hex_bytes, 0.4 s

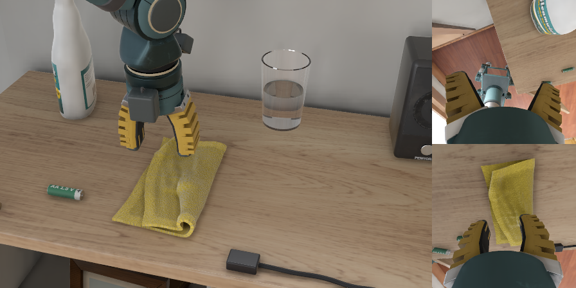R -72 421 650, 2 100 9, 98 -1 -21, 50. L -398 292 836, 0 100 0, 74 0 -67, 87. Camera 1292, 0 55 84, 100 -1 0

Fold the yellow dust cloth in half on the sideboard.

4C18E07898698143B16367FE808800800800801009
